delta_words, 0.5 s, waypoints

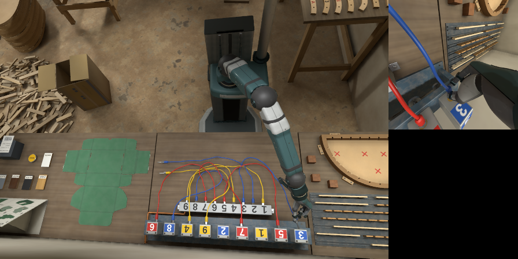R 299 1235 39, -34 58 -74, 89 46 -5, 0, tips 9 37 124, 20 56 126, 7 45 63. Base. Camera 1388, -13 92 37, 99 14 0

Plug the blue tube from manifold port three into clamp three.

R near 13 tipaway 0t512522491i499479490m500500500 B500500500
